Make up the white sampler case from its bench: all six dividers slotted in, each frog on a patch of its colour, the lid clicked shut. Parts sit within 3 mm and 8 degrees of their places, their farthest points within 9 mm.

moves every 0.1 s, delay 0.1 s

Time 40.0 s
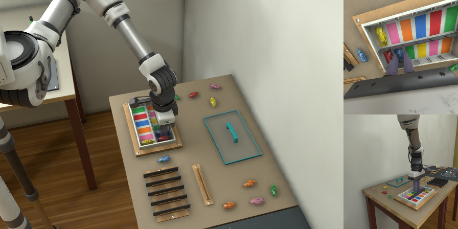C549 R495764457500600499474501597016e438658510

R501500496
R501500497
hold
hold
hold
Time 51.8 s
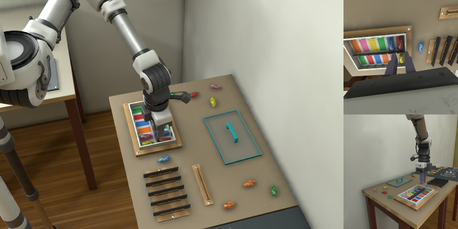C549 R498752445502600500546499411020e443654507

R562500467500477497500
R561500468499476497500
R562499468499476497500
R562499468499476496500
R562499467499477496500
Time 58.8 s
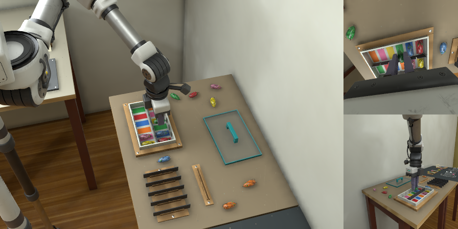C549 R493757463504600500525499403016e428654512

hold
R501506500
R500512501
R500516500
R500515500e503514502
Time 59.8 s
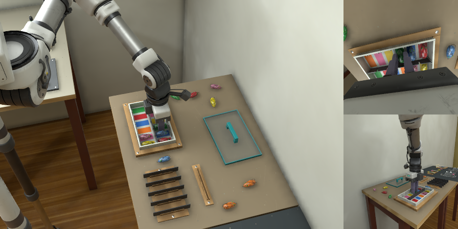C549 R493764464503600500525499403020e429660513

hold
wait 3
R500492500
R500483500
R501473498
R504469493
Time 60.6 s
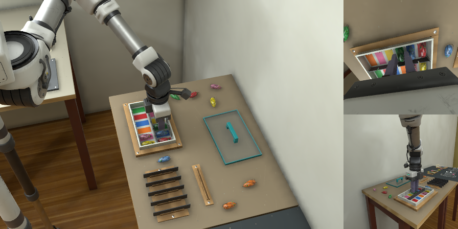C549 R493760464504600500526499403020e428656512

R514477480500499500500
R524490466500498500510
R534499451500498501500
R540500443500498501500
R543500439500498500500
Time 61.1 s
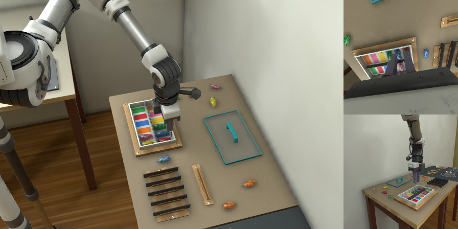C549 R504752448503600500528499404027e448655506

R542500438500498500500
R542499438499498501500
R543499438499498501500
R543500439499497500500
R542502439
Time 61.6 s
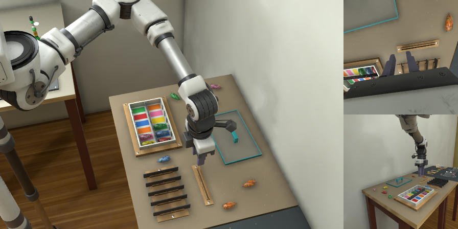C549 R525752418501600500531500405030e478662485

R539507443500498500500
R535512449500498500500
R525512464
R515508480
R506504493
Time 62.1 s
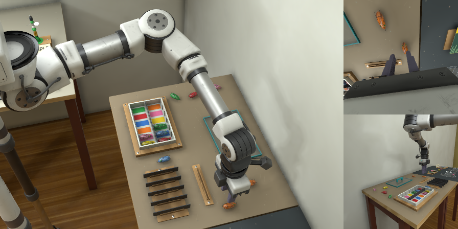C549 R542756393500600500534500406030e493669464

R502502499
hold
hold
hold
R500506501500498500500
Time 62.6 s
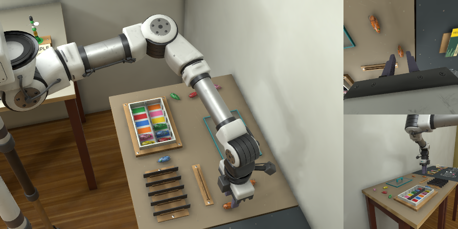C549 R543757392500600500534500406030e493670464

R499513501500496500500
R499517500
R500516500
R500513500
R500509500
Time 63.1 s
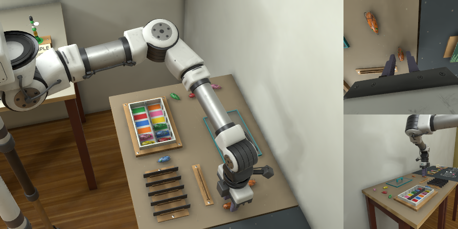C549 R542764393500600500538500407030e494674463

R500504500
hold
hold
R500500500500499500484
hold
hold
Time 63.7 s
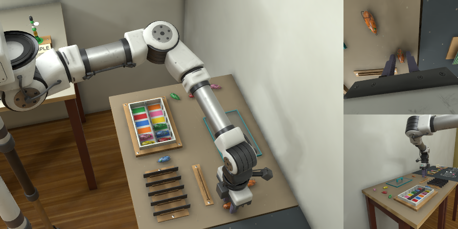C549 R542765392500600500538500408030e494674463

hold
hold
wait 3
R500493500
R500485500
R500472501
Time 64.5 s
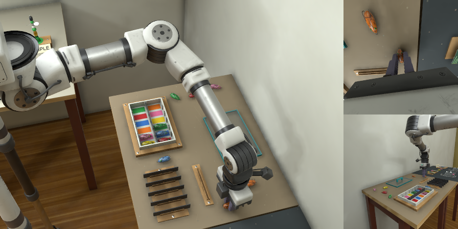C549 R542762392500600500538500408016e494673463

R497466504
R488472512500501500500
R478486524500502501500
R466497537500502501500
R458500547500502500500
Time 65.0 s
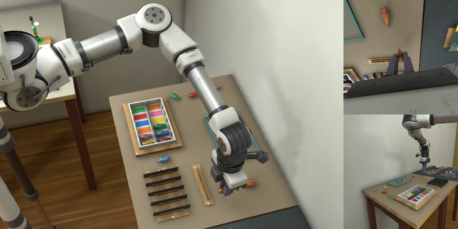C549 R535752401500600500536500407016e487665474

R453501552500503500500
R453500552500503500500
R453501552500503501500
R452501552500503501500
R452501552500503501500
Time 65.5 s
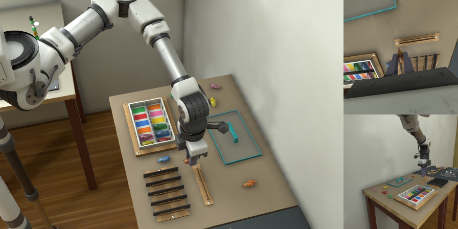C549 R511752427501600499532499405016e464658497

R452501551500503500500
R453501551500503501500
R453503551500503501500
R456507548
R462511542500502500500
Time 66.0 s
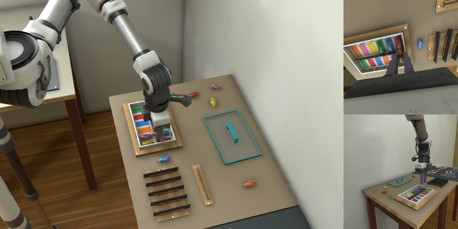C549 R487753452501600499527499404016e431652511

R474511529
R485508516
R494504506
hold
hold
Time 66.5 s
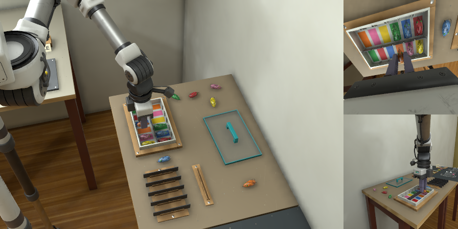C549 R479757460501600499526499403016e420652512

hold
R501506500501500500500
R501512500
R500516500
R500515501
R500511500
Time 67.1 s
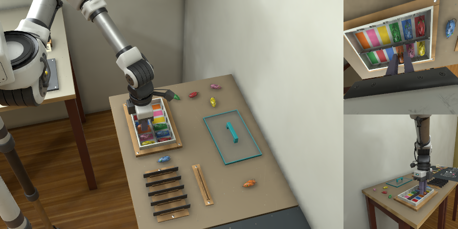C549 R480761460501600500526499403016e422655513

R500507500500500500504
hold
hold
hold
hold
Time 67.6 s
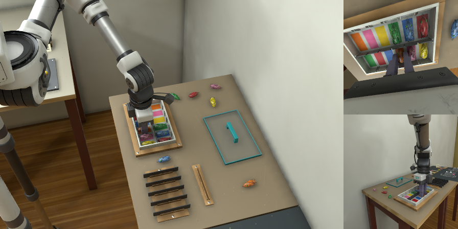C549 R480764460501600500526499403020e423657513

hold
hold
R500493500
R500485500
R501474499
R504469497e493481496
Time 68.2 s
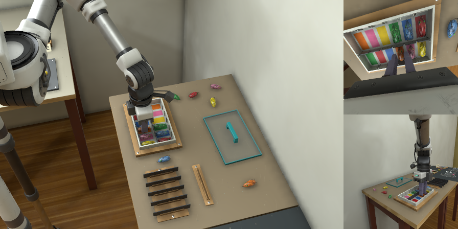C549 R480758460501600500526499403020e421652512

R516476490
R529489481500499500510
R544498472500498500500
R553500465500497500500
R558500462500497500500
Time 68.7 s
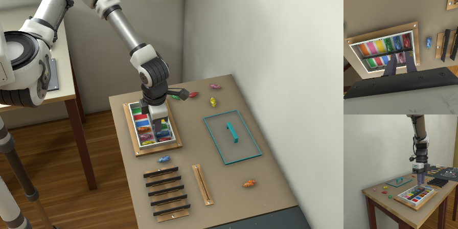C549 R496752450501600500528500404030e439653509

R559499461
R559500461500498500500
R559499461500497500500
R559499461500497499500
R559499461500498499500
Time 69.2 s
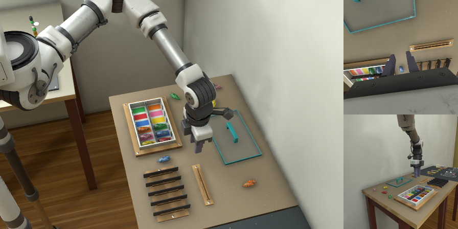C549 R525752431500600500533500405030e469660494

R559501462500498499500
R558503462499498499500
R554508465499497499500
R548512469
R533512479
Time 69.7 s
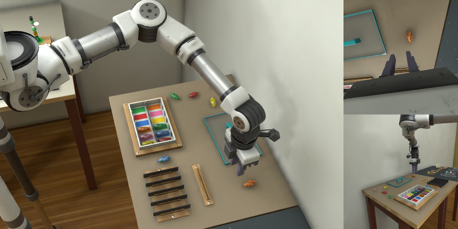C549 R553755413499600499536499407030e489669472

R519508489
R508503498501499499500
R503501500
hold
hold
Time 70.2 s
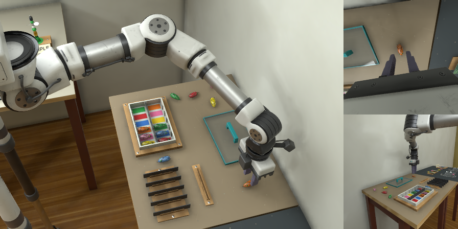C549 R558757410500600500537500407030e492672466

hold
R500506501
R499513501499499500500
R499518501
R500516500500499500500
R500512500
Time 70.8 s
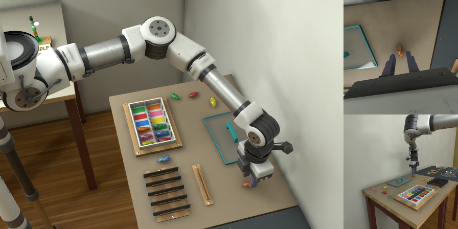C549 R558762410500600499538499407030e492675466

R500509499
hold
R500502500
hold
R500500501500500500484
hold
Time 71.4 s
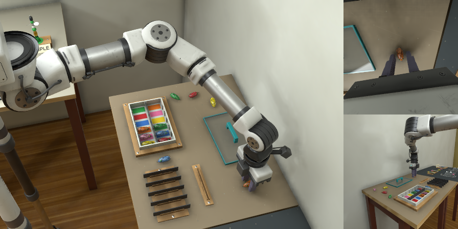C549 R558765410500600500538500408030e492676466

hold
hold
hold
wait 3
R500493500
R500485500
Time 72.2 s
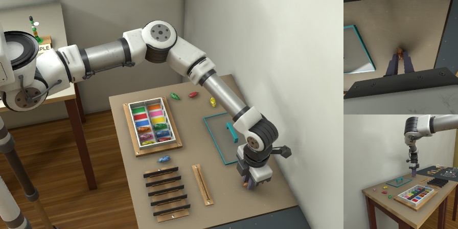C549 R558765410500600500538500408016e492676466

R499472500500499500500
R497466502500497500500
R490472510500488500500
R482486520500478500500
R472496531500465500500
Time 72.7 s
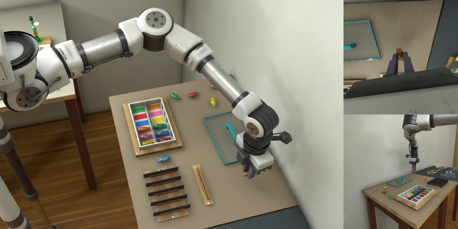C549 R554752414500600500552500415016e489668472

R465499539499456500500
R460501543499451500500
R459501544500450501500
R459501544500449501500
R460500544500449500500
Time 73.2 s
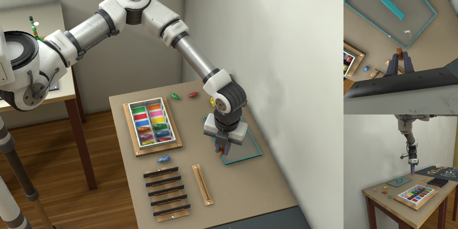C549 R535752434500600500598500480016e472660491

R460500544500449500500
R459500544499449501500
R460501544499449501500
R459501544500449500500
R460500543500450500500
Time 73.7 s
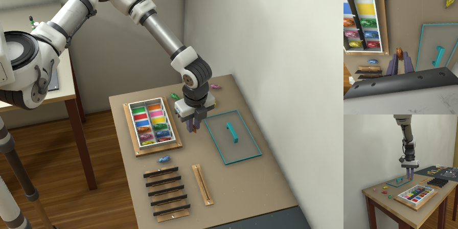C549 R514752456501600499577500563016e449652504

R459500543500450500500e447495519
R459502544500450501500e445501518
R460504543500450501500e448498513
R463507540500453500500e454496508
R468511535500459500500
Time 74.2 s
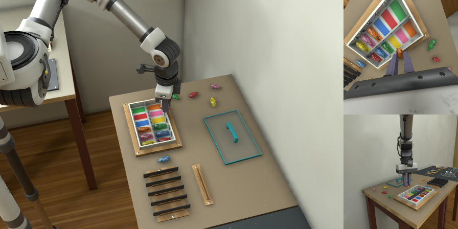C549 R494753477501600499502501600016e423649511

R478511524500472500500
R488508513500484501500
R495504505
R498501502500498500500
hold
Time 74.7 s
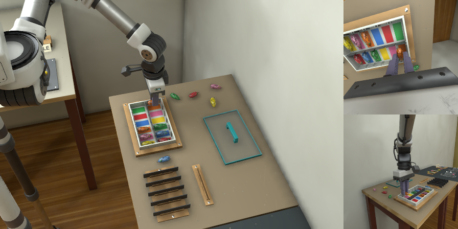C549 R488757484500600499474501597016e415650512

hold
hold
R501506500
R501513500
R500517499
R500515500
